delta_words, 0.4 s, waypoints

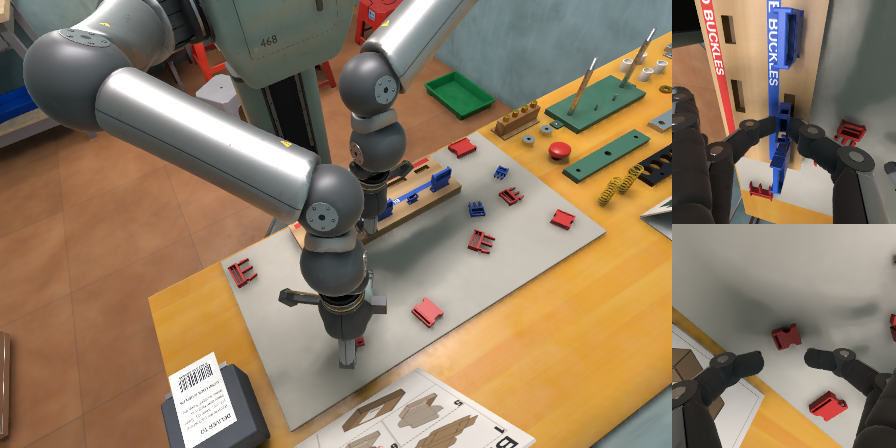R -44 595 210, 1 100 0, 10 0 100, 32, tips 0 -26 129, 23 102 129, 0 24 130, -23 102 130. L -32 569 419, -20 96 17, 44 24 -86, 4, tips 0 10 144, 23 -84 143, 0 -11 146, -23 -79 145. Base. Camera 646, -10 80 59, 99 12 0

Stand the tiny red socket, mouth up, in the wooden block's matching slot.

R away 3 ccw 49 close 1t500500499i500500500m500500500r500500500 L left 1 down 1 close 4t500473484i500496497m500544467r500502501 B500500500
